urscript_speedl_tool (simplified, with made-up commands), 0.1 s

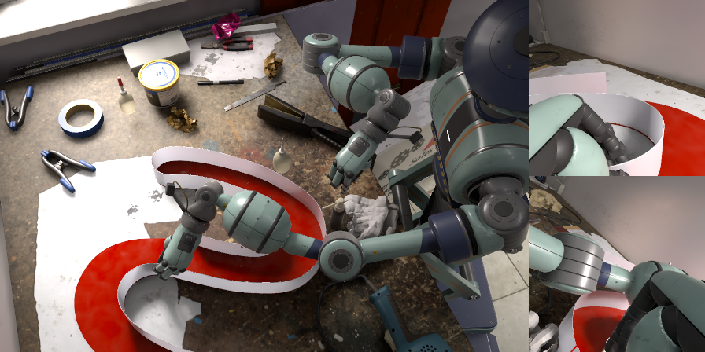R 184 1095 668, -18 97 -17, -68 -25 -69, 0, tips 21 44 80, 17 48 124, 6 43 75, -10 40 67. L -246 1209 525, -52 85 -3, 10 10 99, 0, tips 15 -39 124, 23 -52 124, 6 -52 124, -10 -44 56. Camera 2206, 0 84 54, 100 0 0

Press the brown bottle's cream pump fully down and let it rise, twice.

right: speedl(in_tool([0.000, 0.008, -0.052, -0.08, -0.01, 0.00]), a=5)
right: rq_move(255)
right: set_thumb([0.000, 0.000, 0.000])
right: set_index([0.000, 0.000, 0.000])
right: set_middle([0.000, 0.000, 0.000])
right: set_ring([0.000, 0.000, 0.000])
left: speedl(in_tool([0.000, 0.000, 0.000, 0.00, 0.00, 0.00]), a=5)
left: rq_move(255)
left: set_thumb([0.000, 0.025, 0.005])
left: set_index([0.000, -0.015, 0.005])
left: set_middle([0.000, -0.015, 0.005])
left: set_ring([0.000, 0.000, 0.000])
